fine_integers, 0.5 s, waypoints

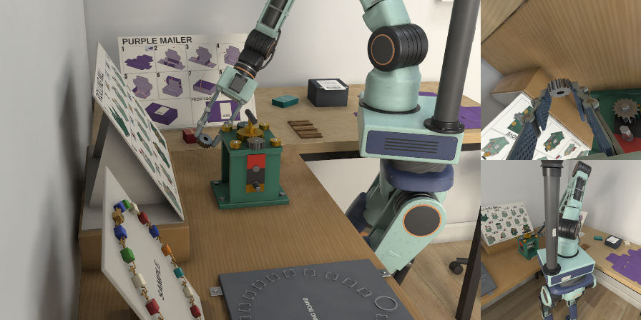R 485 47 95, 39 51 -77, -88 -3 -47, 38. Base. Camera 193 1386 633, 14 -90 -41, -99 -16 3
48515,4685,9501,-18655,15806,390,3827,0,0,0

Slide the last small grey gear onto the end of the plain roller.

47006,4736,10906,-23054,8899,-722,2904,3,1,0
